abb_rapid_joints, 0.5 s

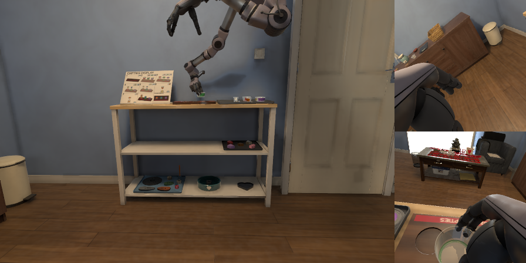R joints 17 31 40 67 -93 -96, 291 -448 880, -41 13 -90, 32 95 -1, 57, tips 15 8 125, 23 80 126, 5 79 125, -11 41 61, -27 39 55. L joints -17 8 143 5 -89 7, 346 287 1141, 0 0 -100, -100 0 0, 96, tips 15 12 123, 26 -105 124, 5 -106 125, -16 -106 122, -40 -102 103. Torso joints 769. Base. Camera 278 1209 913, 3 -98 -20, -100 -2 -2
T_ROB_R: MoveAbsJ [17.1,31.4,39.7,66.6,-93.3,-95.8], vmax, fine, tool0;
T_ROB_R: g_MoveTo 56.6;
T_ROB_R: Set_thumb [15.2,8.0,124.6];
T_ROB_R: Set_index [23.5,79.8,125.6];
T_ROB_R: Set_middle [5.0,79.4,125.3];
T_ROB_R: Set_ring [-11.5,40.9,60.6];
T_ROB_R: Set_little [-27.3,38.5,55.3];
T_ROB_L: MoveAbsJ [-17.0,8.4,143.0,4.9,-88.7,6.8], vmax, fine, tool0;
T_ROB_L: g_MoveTo 96.0;
T_ROB_L: Set_thumb [15.0,12.0,123.1];
T_ROB_L: Set_index [25.9,-105.4,124.4];
T_ROB_L: Set_middle [5.0,-106.2,125.3];
T_ROB_L: Set_ring [-16.1,-106.3,121.7];
T_ROB_L: Set_little [-39.7,-102.0,103.2];
Set_torso [768.9];
Set_base [0.0,0.0,0.0];

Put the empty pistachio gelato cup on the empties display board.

T_ROB_R: MoveAbsJ [6.8,34.4,53.2,80.9,-80.1,-75.5], vmax, fine, tool0;
T_ROB_R: g_MoveTo 42.0;
T_ROB_R: Set_thumb [15.4,12.2,124.6];
T_ROB_R: Set_index [23.5,77.9,125.6];
T_ROB_R: Set_middle [5.0,77.8,125.6];
T_ROB_R: Set_ring [-11.4,40.6,60.9];
T_ROB_R: Set_little [-27.1,38.6,55.3];
T_ROB_L: MoveAbsJ [-17.0,8.3,143.0,4.8,-88.8,6.7], vmax, fine, tool0;
Set_base [0.0,-0.1,0.0];
